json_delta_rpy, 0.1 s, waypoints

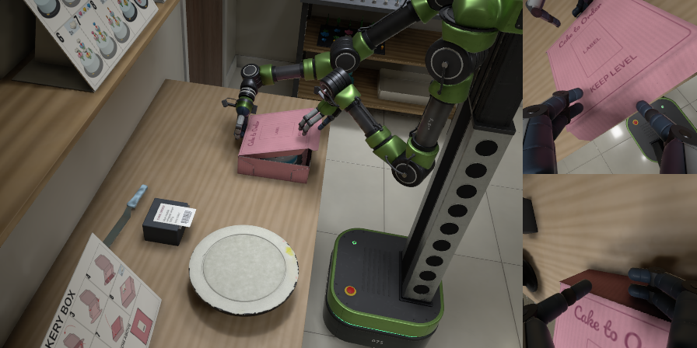R 680 17 75, 8 50 -86, 9 -86 -49, 44, tips 0 -31 130, 12 31 131, -12 30 131. L 416 15 174, 42 0 -91, -61 -74 -28, 74, tips 0 46 145, 12 -45 146, -12 -45 146. Base. Camera 370 1422 1221, 11 -73 -68, -98 -20 5

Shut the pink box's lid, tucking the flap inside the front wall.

{"right": {"position": {"x": 0.2, "y": -0.1, "z": 0.0}, "rotation": {"roll": 0.1, "pitch": 0.0, "yaw": 0.0}, "thumb": {"thumb_x": 0.0, "thumb_y": -0.2, "thumb_z": -0.7}, "index": {"index_x": 0.0, "index_y": -0.3, "index_z": 0.4}, "middle": {"middle_x": 0.0, "middle_y": 0.4, "middle_z": 0.1}}, "left": {"position": {"x": -0.2, "y": -0.6, "z": -12.1}, "thumb": {"thumb_x": 0.0, "thumb_y": 0.1, "thumb_z": -0.1}, "index": {"index_x": 0.0, "index_y": 0.6, "index_z": 0.3}, "middle": {"middle_x": 0.0, "middle_y": -0.2, "middle_z": 0.0}}, "base": {"forward": 0.3, "left": -0.1, "turn_left": 0.0}}
